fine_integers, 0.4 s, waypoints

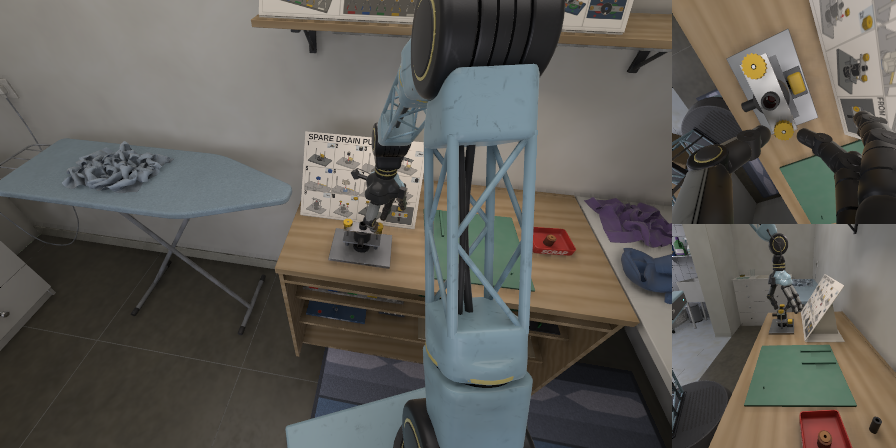R 667 -113 944, 0 0 -100, 65 -76 0, 34, tips 0 -30 175, 30 99 175, 0 28 178, -30 102 174. Camera 19 184 1639, 68 -17 -71, -24 -97 0
66746,-11321,94446,-29421,-10894,15,3447,0,-3003,17527,3034,9873,17466,0,2774,17774,-3034,10225,17353

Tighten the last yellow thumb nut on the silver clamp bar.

66139,-11220,98212,-28894,-12253,-4,7020,0,-4936,17529,3034,12372,15817,0,4647,17771,-3034,12298,15855
